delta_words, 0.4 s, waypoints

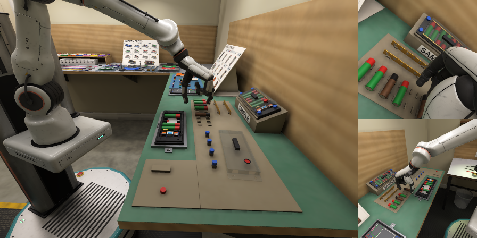R 88 261 691, -1 100 -1, 100 1 -3, 53, tips 21 16 177, 21 117 178, 9 62 106, -14 57 94, -30 55 85. Base. Camera 1143, 0 46 89, 100 -1 0

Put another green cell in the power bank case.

R right 22 down 7 away 18 tipaway 1 tipright 1 open 1t500500500i500501500m500500500r500500500l500500500 B500500500
